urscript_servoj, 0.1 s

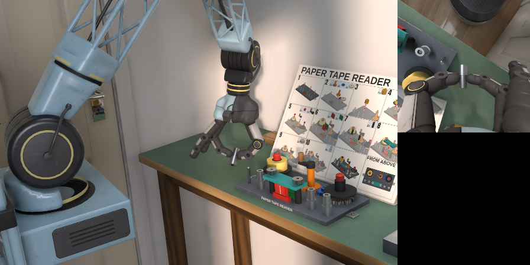R joints 7 35 32 114 -19 42 -93, 587 200 75, -13 5 -99, -61 78 12, 13, tips 0 -21 158, 30 105 172, 0 16 160, -30 101 174. Torso joints 460. Base. Camera -125 -1006 621, 43 85 -32, 87 -48 -9
servoj([0.1276, 0.6141, 0.5588, 1.9974, -0.3261, 0.7354, -1.6197])
rq_move(233)
set_thumb([0.000, -0.021, 0.158])
set_index([0.030, 0.105, 0.172])
set_middle([0.000, 0.016, 0.160])
set_ring([-0.030, 0.101, 0.174])
set_torso([0.460])
set_base([0.000, 0.000, 0.0000])

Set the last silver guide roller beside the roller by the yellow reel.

servoj([0.1514, 0.5641, 0.5465, 2.0647, -0.2823, 0.6106, -1.5345])
rq_move(255)
set_thumb([0.000, -0.018, 0.157])
set_index([0.030, 0.106, 0.171])
set_middle([0.000, 0.010, 0.157])
set_base([0.000, 0.000, -0.0003])
